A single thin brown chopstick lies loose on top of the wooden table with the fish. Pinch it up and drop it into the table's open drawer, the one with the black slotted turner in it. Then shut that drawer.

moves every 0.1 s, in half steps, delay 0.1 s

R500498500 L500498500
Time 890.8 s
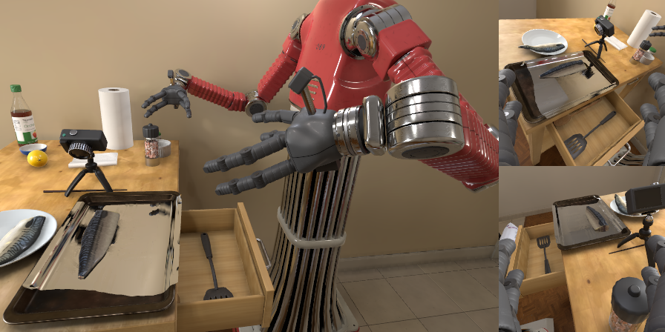C524 R432569510498529404400507505126t518426647i518574647m482574647r482426647e511573582 L496544355422537549543475587126t518574647i518426647m482426647r482574647e604548373

hold
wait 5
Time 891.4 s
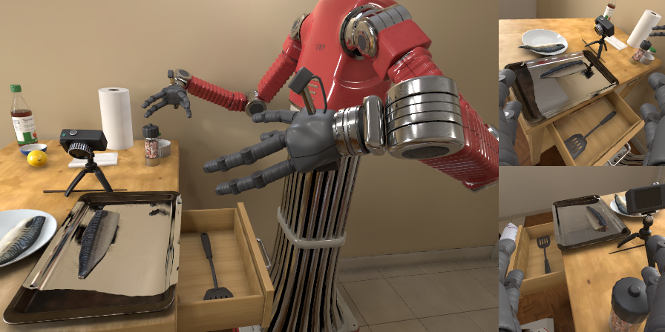C524 R432569510498529404400507505126t518426647i518574647m482574647r482426647e511573582 L496544355422537549543475587126t518574647i518426647m482426647r482574647e604548373

hold
hold
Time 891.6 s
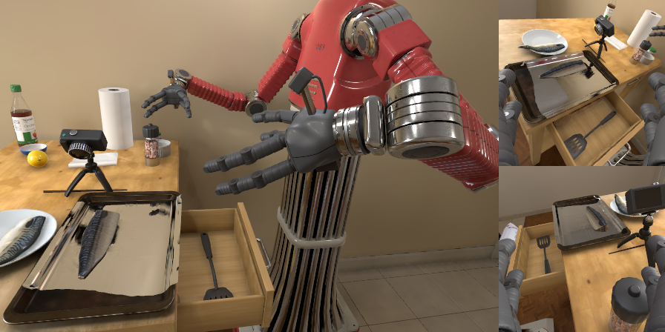C524 R432569510498529404400507505126t518426647i518574647m482574647r482426647e511573582 L496544355422537549543475587126t518574647i518426647m482426647r482574647e604548373

R500496497
R495496479504508499500t500504500i500496500m500496500r500504500
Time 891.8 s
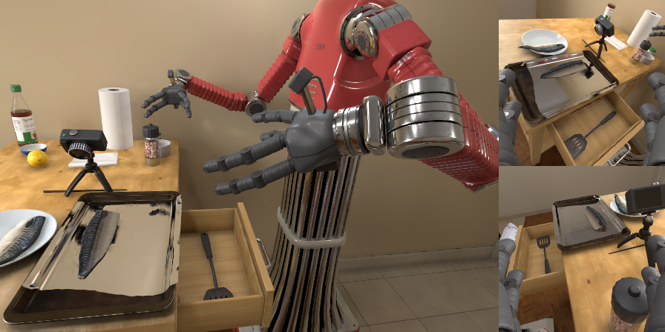C524 R432569509498529404400507505126t518426647i518574647m482574647r482426647e511573582 L496544355422537549543475587126t518574647i518426647m482426647r482574647e604548373

R488498455508516497500t500507500i500493500m500493500r500507500
R482500432511522497500t500510500i500490500m500490500r500510500 L503498500
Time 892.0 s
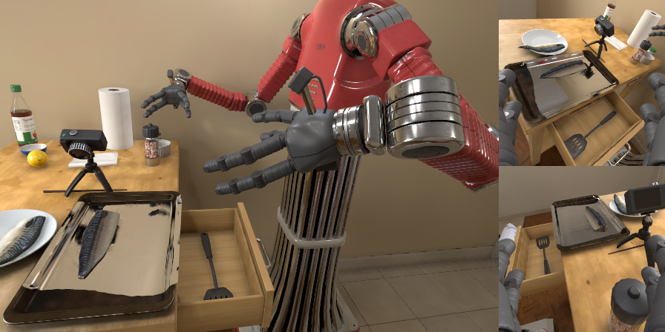C524 R431569507494531405401508508126t518428647i518571647m482571647r482428647e511573580 L496544355422537549543475587126t518574647i518426647m482426647r482574647e604548373

R474504420514528494500t500510500i500490500m500490500r500510500
R471512414515532493500t500509500i500489500m500489500r500511500
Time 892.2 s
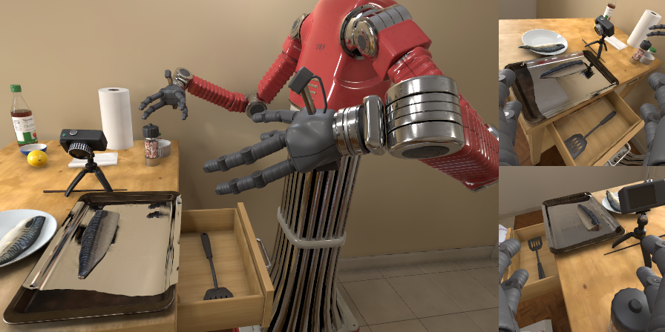C524 R429569499487535407402509517114t518435647i518565647m482565647r482435647e510574576 L497544355422537549543475587126t518574647i518426647m482426647r482574647e605548373

R473520416517534494500t500507500i500489500m500489500r500511500
R474532417517534494500t500505500i500489500m500489500r500511500
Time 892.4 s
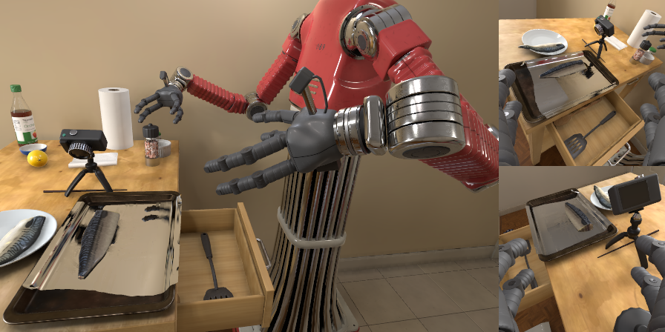C524 R425572490478541412405510529102t518441647i518559647m482559647r482441647e510575570 L497544355422537549543475587126t518574647i518426647m482426647r482574647e605548373

R476540424515534495500t500505500i500489500m500489500r500511500
R477550431517534494500t500506499i500489498m500489498r500511498
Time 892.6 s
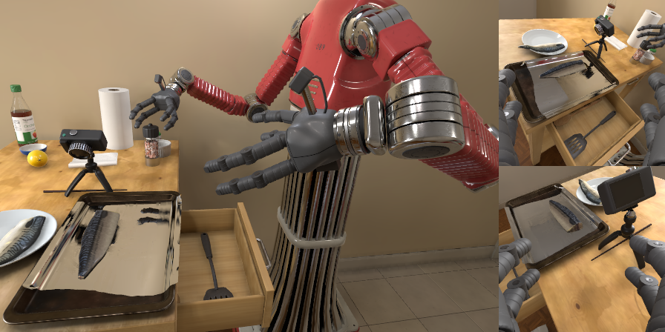C524 R421577480466548419410510543090t518444647i518551647m482551647r482449647e510575564 L497544355422537549543475587126t518574647i518426647m482426647r482574647e605548373

R480556440517532494500t500507500i500489494m500489494r500511494
R484556451514530494500t500508500i500489490m500489490r500511490
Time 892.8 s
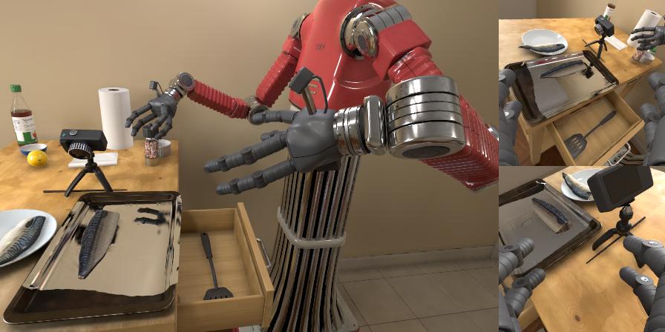C524 R419581475460552425415509552082t518448647i518545646m482545646r482455646e511576557 L497544355422537549543475587126t518574647i518426647m482426647r482574647e605548373

R486554459513526496500t500509498i500489487m500489487r500510487
R488550466511524497500t500509495i500490489m500490489r500510489
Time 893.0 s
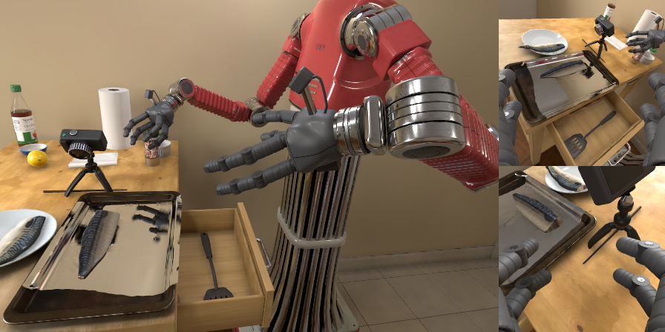C524 R417589469453557433422508562066t518454646i518536638m482536638r482464638e512576551 L497544355422537549543475587126t518574647i518426647m482426647r482574647e605548373

R488546469511522497500t500509491i500490493m500490493r500510493
R488542472510520496500t500509488i500490497m500490497r500511497
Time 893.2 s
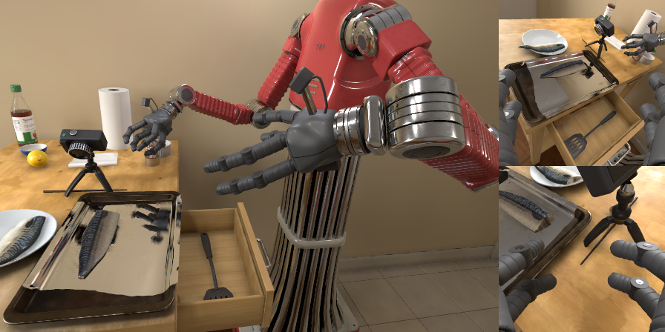C524 R416593467449560438426507567057t518459644i518531632m482531632r482468632e514576545 L497544355422537549543475587126t518574647i518426647m482426647r482574647e605548373

R488536475508516497500t500510489i500491499m500491499r500509499
R488532478508514497500t500510492i500490499m500490499r500510499
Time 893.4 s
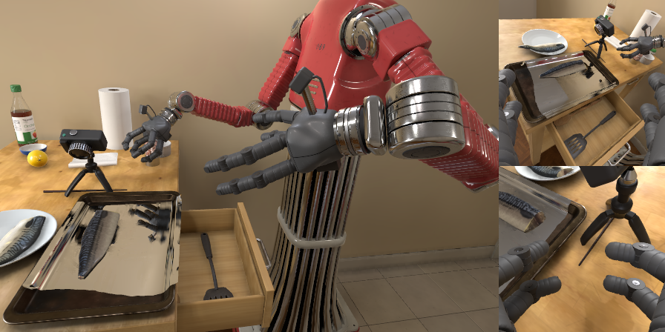C524 R414597464446562443431506572045t518465636i518526631m482526631r482474631e514575541 L497544355422537549543475587126t518574647i518426647m482426647r482574647e605548373

R488528480508514497500t500508497i500495500m500495500r500505500
R486524483507514498500t500506499i500495500m500495500r500505500e490488476
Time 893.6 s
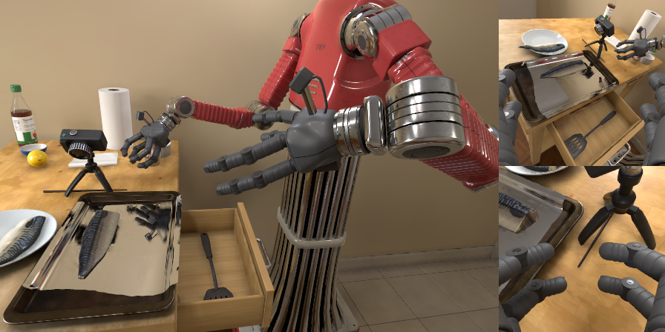C524 R413601462444565448434504575034t518471631i518520631m482520631r482479631e514574537 L497544355422537549543475587126t518574647i518426647m482426647r482574647e605548373

R487522485504512499500t500505500i500497500m500497500r500503500e483488489
R487520488504510499500t500506500e483488489
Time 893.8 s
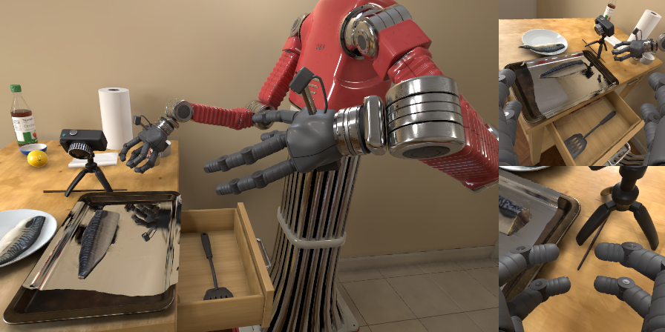C524 R411605460442566453439503579027t518475631i518518631m482518631r482482631e512573535 L497544355422537549543475587126t518574647i518426647m482426647r482574647e605548373

R488518489504508499500t500506500
R491516489504506499500t500506500
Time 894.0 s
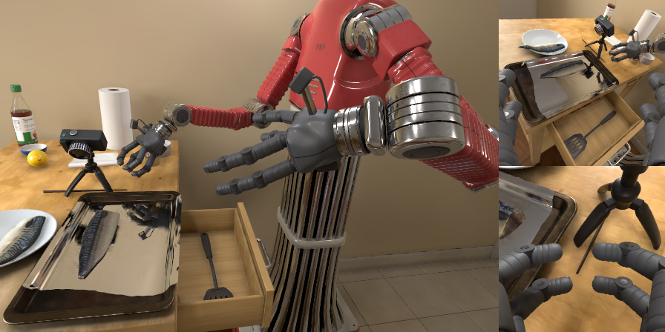C524 R410606459441567455441502581023t518478631i518517631m482517631r482483631e511571534 L497544355422537549543475587126t518574647i518426647m482426647r482574647e605548373

R490512490504506499500t500501499i500498499m500498499r500502499e486486489
R490510493503506500500t500504498i500492497m500492497r500508497e482486496
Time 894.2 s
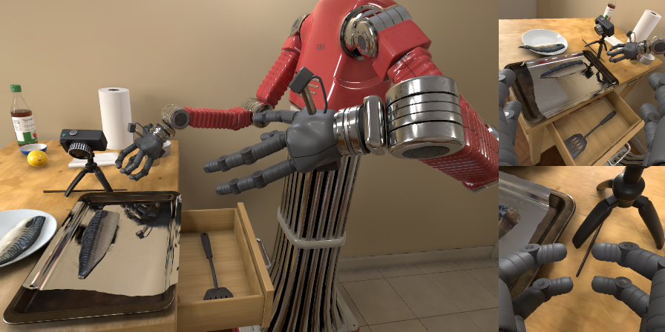C524 R409608458440568457443501582019t518481631i518517630m482517630r482483631e509570532 L497544355422537549543475587126t518574647i518426647m482426647r482574647e605548373

R491510495503506500500t500502500i500500501m500500501r500500501e483488497
R491510495501506499500t500504499i500497499m500497499r500503499
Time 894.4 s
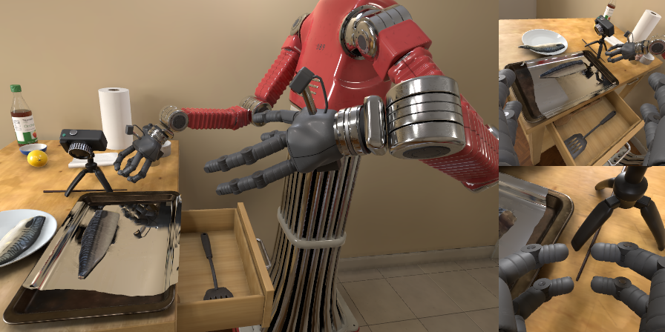C524 R407610457439569460445500583013t518483630i518512629m482512629r482488629e507569532 L497544355422538549543475587126t518574647i518426647m482426647r482574647e605548373

R494508494501504499500t500500501i500504502m500504502r500496502
R496502496
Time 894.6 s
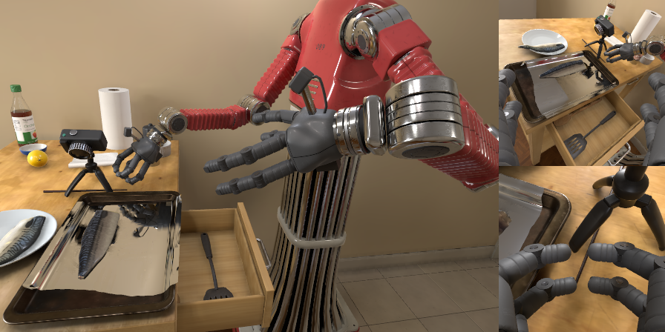C524 R407611457439569461446500584013t518484630i518514630m482514630r482486630e506568531 L497544355422537549543475587126t518574647i518426647m482426647r482574647e605548373

R499498499t500499501i500503501m500503501r500497501
hold
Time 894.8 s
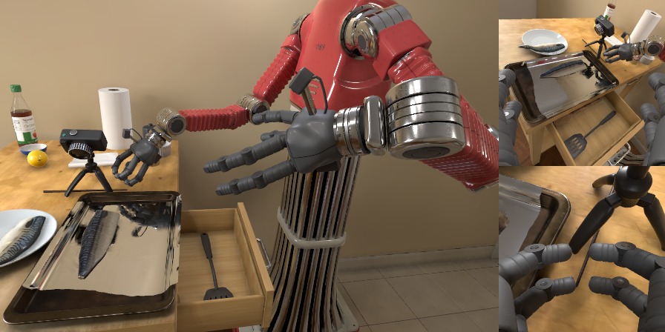C524 R406611456439569462447500584016t518483631i518515631m482515631r482485631e506567530 L497544355422537549543475587126t518574647i518426647m482426647r482574647e605548373

hold
hold
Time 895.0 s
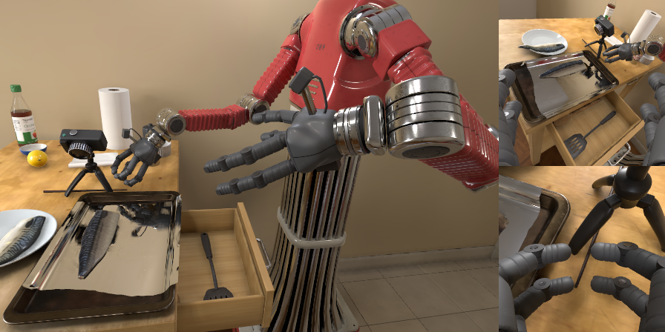C524 R406611456439569461446500584017t518483631i518516631m482516631r482484631e506567530 L497544355422537549543475587126t518574647i518426647m482426647r482574647e605548373

hold
R501496501
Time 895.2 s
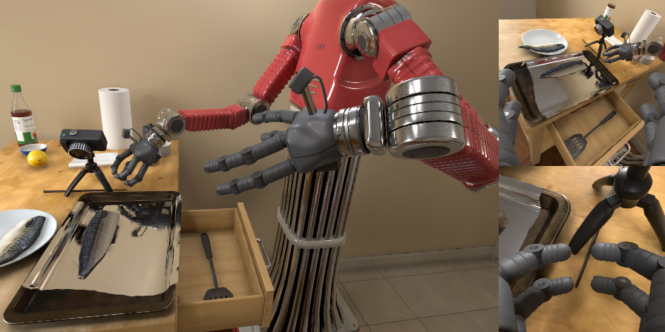C524 R406611456439569461446500584017t518483631i518516631m482516631r482484631e506567530 L497544355422537549543475587126t518574647i518426647m482426647r482574647e605548373

hold
hold
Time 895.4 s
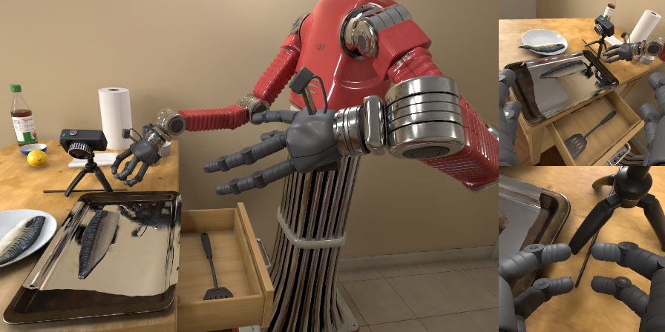C524 R406611456439569461446500584017t518483631i518516631m482516631r482484631e506567530 L497544355422537549543475587126t518574647i518426647m482426647r482574647e605548373

hold
hold
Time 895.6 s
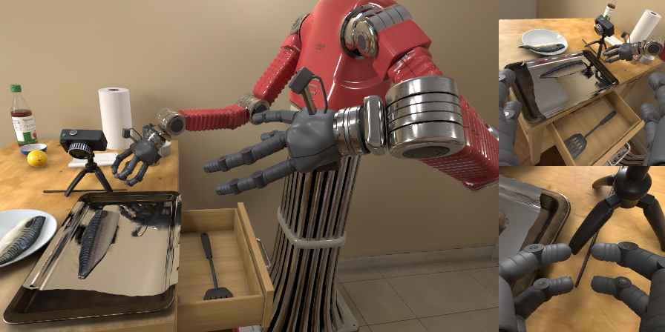C524 R406611456439569461446500584017t518483631i518516631m482516631r482484631e506567530 L497544355422537549543475587126t518574647i518426647m482426647r482574647e605548373

hold
hold
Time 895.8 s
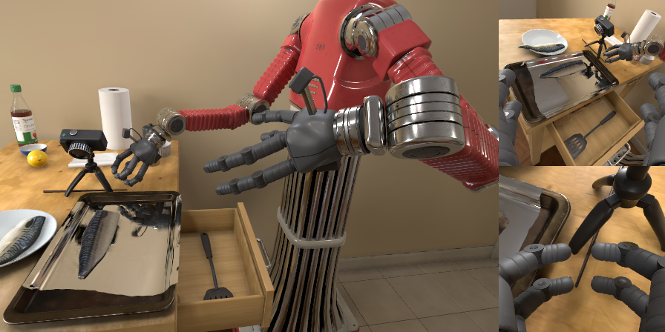C524 R406611456439569461446500584017t518483631i518516631m482516631r482484631e506567530 L497544355422537549543475587126t518574647i518426647m482426647r482574647e605548373

hold
hold
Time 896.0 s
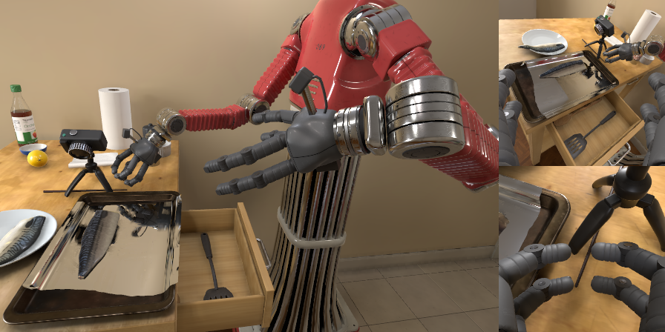C524 R406611456439569461446500584017t518483631i518516631m482516631r482484631e506567530 L497544355422537549543475587126t518574647i518426647m482426647r482574647e605548373

hold
hold
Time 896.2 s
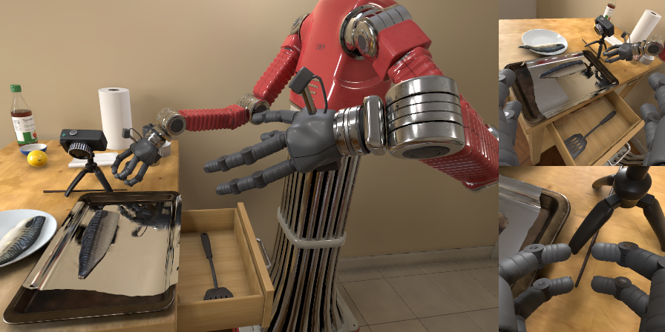C524 R406611456439569461446500584017t518483631i518516631m482516631r482484631e506567530 L497544355422537549543475587126t518574647i518426647m482426647r482574647e605548373

hold
hold
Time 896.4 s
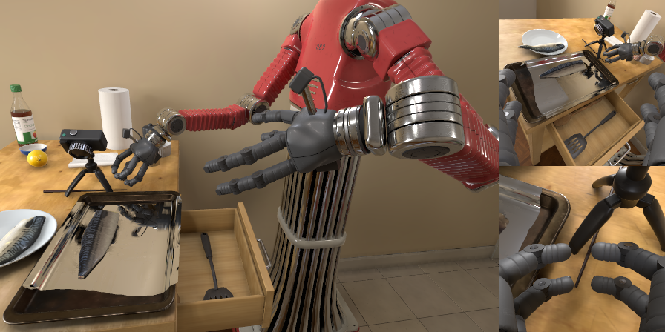C524 R406611456439569461446500584017t518483631i518516631m482516631r482484631e506567530 L497544355422537549543475587126t518574647i518426647m482426647r482574647e605548373

R500498500
R499502499501500499500
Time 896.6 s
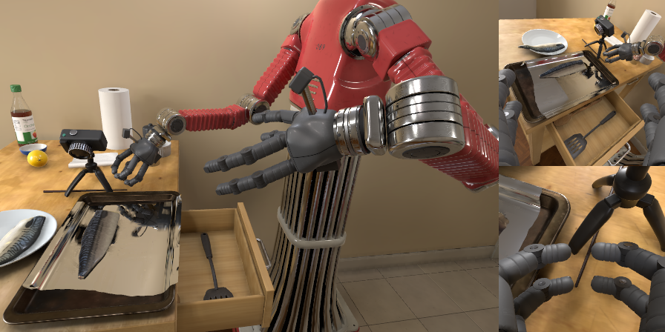C524 R406611456439569461446500584017t518483631i518516631m482516631r482484631e506567530 L497544355422537549543475587126t518574647i518426647m482426647r482574647e605548373

R499506496
R497508494501500499500
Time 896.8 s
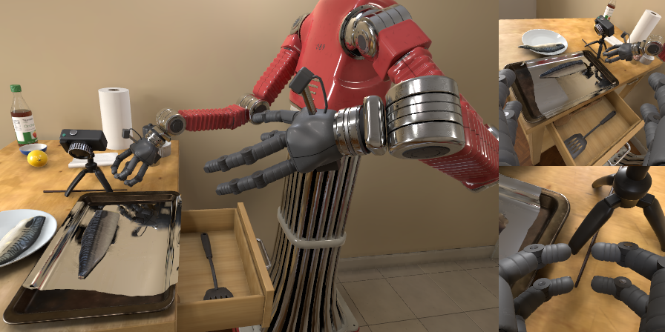C524 R406612456440570462446500584017t518483631i518516631m482516631r482484631e506567530 L497544355422537549543475587126t518574647i518426647m482426647r482574647e605548373

R496508496501500499500
R496506496501500499500e486490497
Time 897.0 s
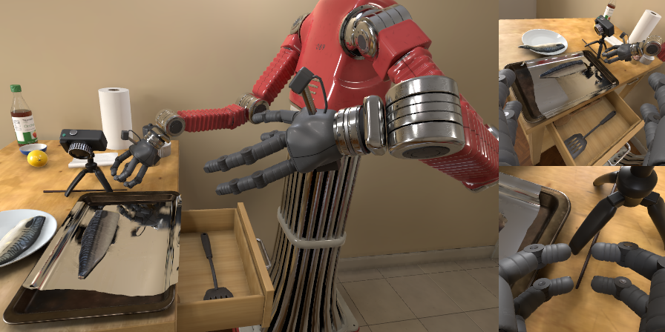C524 R406613456440571462446500584017t518483631i518516631m482516631r482484631e505566529 L497544355422537549543475587126t518574647i518426647m482426647r482574647e605548373

R496506496500500497500e484488502
R497508497e484490502
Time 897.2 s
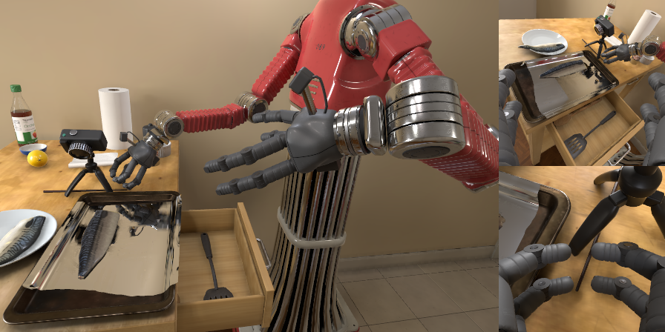C524 R405614455441571462446500584017t518483631i518516631m482516631r482484631e503565529 L497544355422537549543475587126t518574647i518426647m482426647r482574647e605548373

R499508499501502499500e489490500
R501508499e493494499
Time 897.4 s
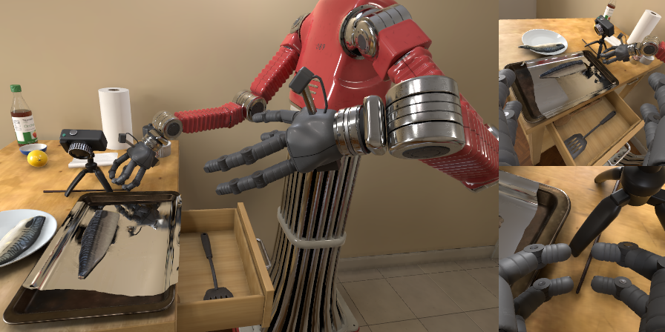C524 R405615455441572463447500585017t518483631i518516631m482516631r482484631e502564529 L497544355422537549543475587126t518574647i518426647m482426647r482574647e605548373

R501506499e496498499
R501506499e499500499
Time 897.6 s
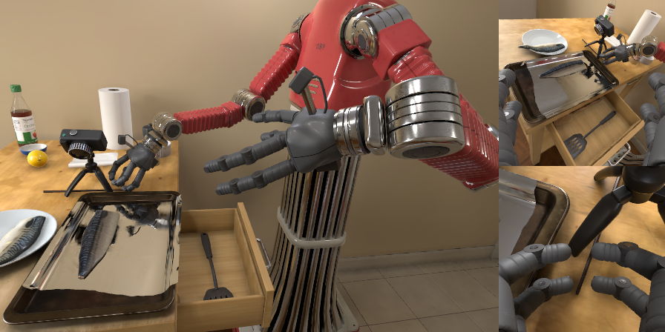C524 R405616455441572463447500585017t518483631i518516631m482516631r482484631e502563529 L497544355422537549543475587126t518574647i518426647m482426647r482574647e605548373

R500506500e499500499
R501504501e500500497
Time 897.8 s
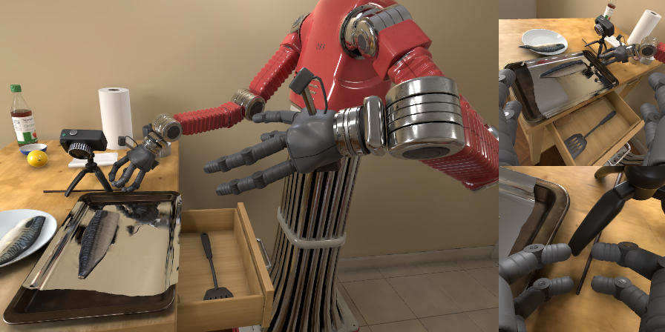C524 R405617455441572463447500585017t518483631i518516631m482516631r482484631e501563529 L497544355422537549543475587126t518574647i518426647m482426647r482574647e605548373

R501506501
R501498501
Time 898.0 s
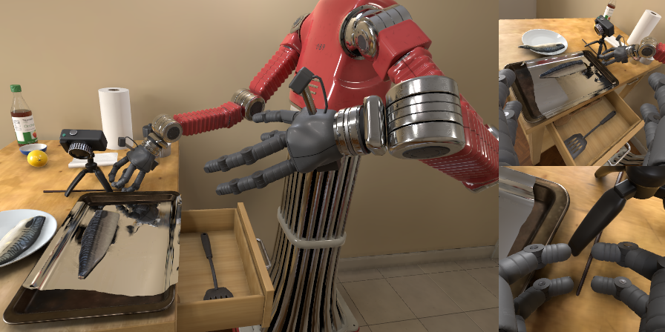C524 R404617455441572463447500585017t518483631i518516631m482516630r482484630e502563529 L497544355422537549543475587126t518574647i518426647m482426647r482574647e605548373

R501496501
hold
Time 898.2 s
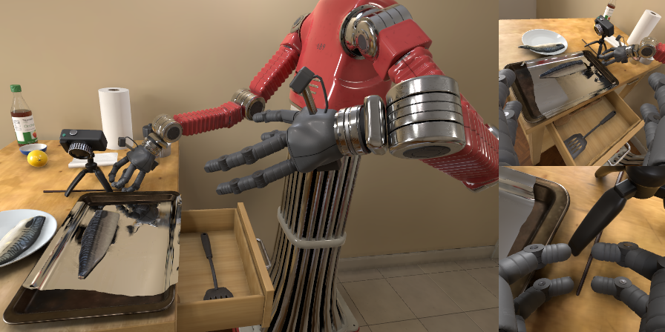C524 R405617455441572463447500585017t518483631i518516631m482516630r482484630e502563529 L497544355422537549543475587126t518574647i518426647m482426647r482574647e605548373

hold
hold
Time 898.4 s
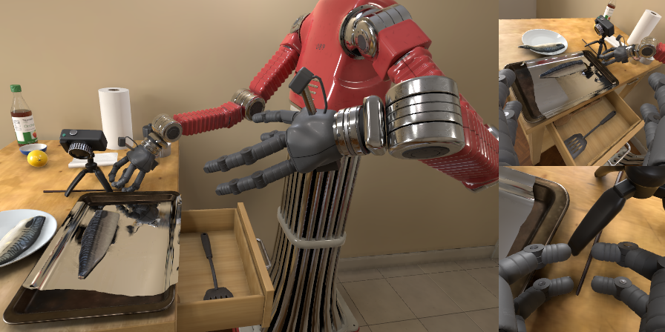C524 R405617455441572463447500585017t518483631i518516631m482516631r482484631e502563529 L497544355422537549543475587126t518574647i518426647m482426647r482574647e605548373

hold
Rt500505500i500496500m500497500r500503500
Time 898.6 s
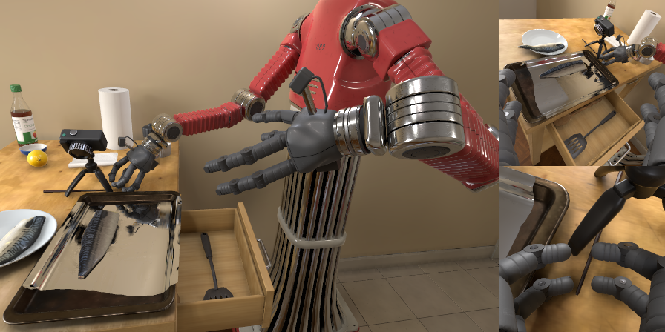C524 R405617455441572463447500585017t518483631i518516631m482517631r482484631e502563529 L497544355422537549543475587126t518574647i518426647m482426647r482574647e605548373

Rt500506500i500495500m500495500r500505500
Rt500506500i500495500m500495500r500505500
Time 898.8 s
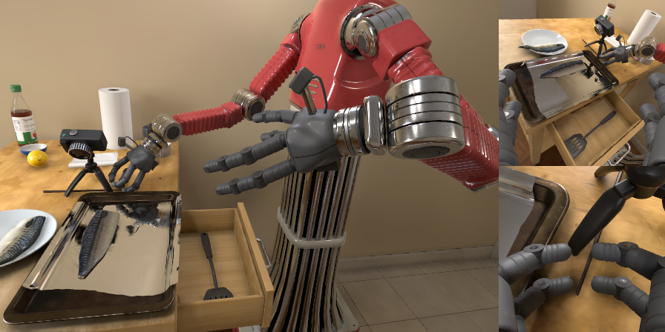C524 R405617455441572463447500585011t518487631i518514631m482515631r482485631e502563529 L497544355422537549543475587126t518574647i518426647m482426647r482574647e605548373

Rt500504500i500495500m500495500r500505500
Rt500503500i500495500m500495500r500505500
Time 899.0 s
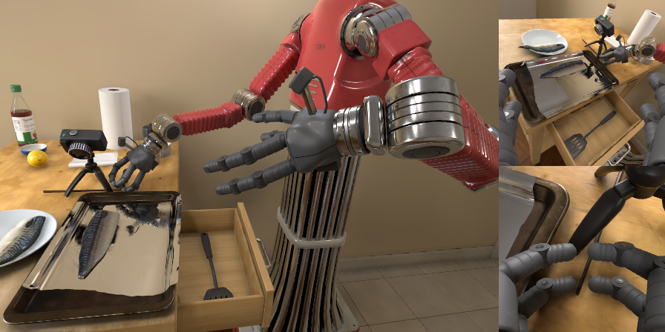C524 R405617455441572463447500585007t518489631i518512631m482512631r482488631e502563529 L497544355422537549543475587126t518574647i518426647m482426647r482574647e605548373

Rt500503500i500495500m500495500r500505500
Rt500504500i500495500m500495500r500505500
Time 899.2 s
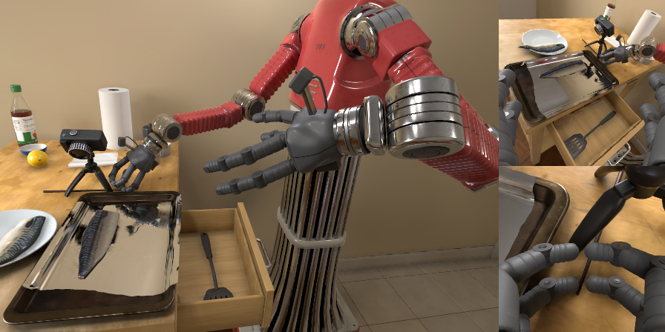C524 R405617455441572463447500585002t518491631i518509631m482510631r482490631e502563529 L497544355422537549543475587126t518574647i518426647m482426647r482574647e605548373

Rt500504500i500496500m500495500r500505500
R501500501t500500499i500498499m500498499r500502499
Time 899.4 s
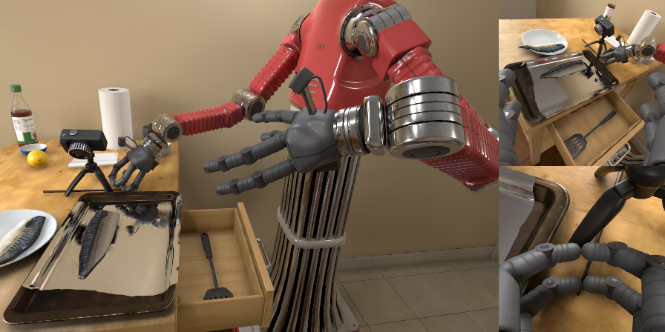C524 R405617455441572463447500585000t518493631i518507631m482508631r482492631e502563529 L497544355422537549543475587126t518574647i518426647m482426647r482574647e605548373

Rt500500498i500497497m500497497r500503497
Ri500497497m500497497
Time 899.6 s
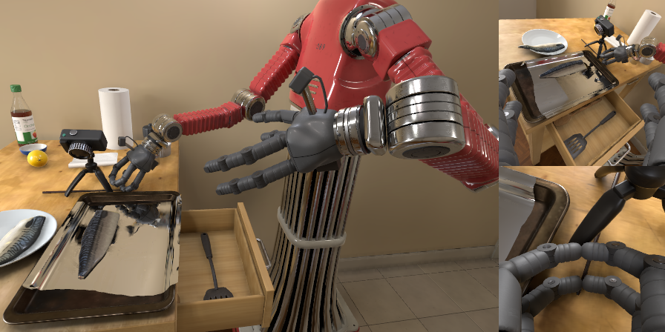C524 R405617455441572463447500585000t518493631i518507631m482508632r482492632e502563529 L497544355422537549543475587126t518574647i518426647m482426647r482574647e605548373

hold
hold
